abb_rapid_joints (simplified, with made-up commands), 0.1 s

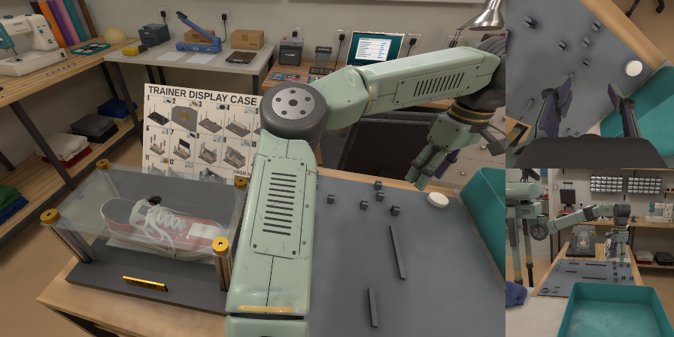R joints -6 111 86 77 70 99 77, 694 -328 161, -2 0 -100, 50 -87 -1, 62. Torso joints 616. Base. Head 9 41. Camera 239 13 534, 74 11 -66, 15 -99 0
MoveAbsJ [-6.2,110.6,86.0,77.2,69.7,98.5,76.9], v10, fine, tool0;
g_MoveTo 62.4;
Set_torso [616.5];
Set_base [0.0,0.0,0.0];
Set_head [8.5,41.4];

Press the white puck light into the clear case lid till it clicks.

MoveAbsJ [2.8,108.8,89.5,64.7,72.6,98.2,79.7], v500, fine, tool0;
